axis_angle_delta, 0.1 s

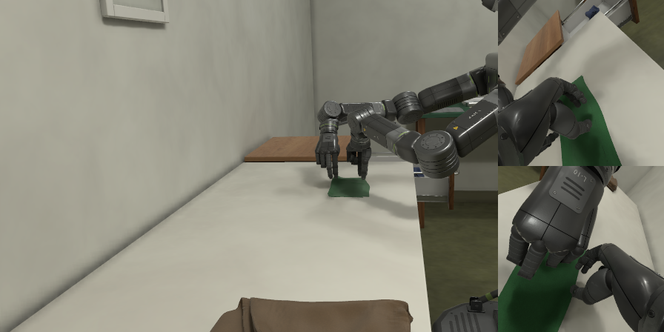R 586 55 829, -4 1 -100, -2 100 1, 31, tips 15 24 124, 24 70 125, 6 70 125, -10 40 66, -21 39 59. L 489 56 829, 5 1 -100, -14 99 0, 32, tips 15 -23 124, 24 -70 126, 7 -70 125, -10 -40 66, -21 -39 59. Base. Camera 360 1688 1227, 30 -93 -21, -95 -29 -7

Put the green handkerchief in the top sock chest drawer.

right position: 0.0 0.4 -1.7; rotation: 0.02 0.13 0.99 3.3; gripper: 3.1; thumb: 0.0 0.0 -0.1; index: 0.0 0.0 0.0; middle: 0.0 0.1 0.0; ring: 0.0 0.0 0.0; little: 0.0 0.0 0.0
left position: 0.0 -0.4 -1.6; rotation: -0.11 -0.21 -0.97 3.5; thumb: 0.0 0.0 0.0; index: 0.0 0.0 0.0; middle: 0.0 0.1 0.0; ring: 0.0 0.0 0.0; little: 0.1 0.0 0.0
base: 0.0 0.0 0.0
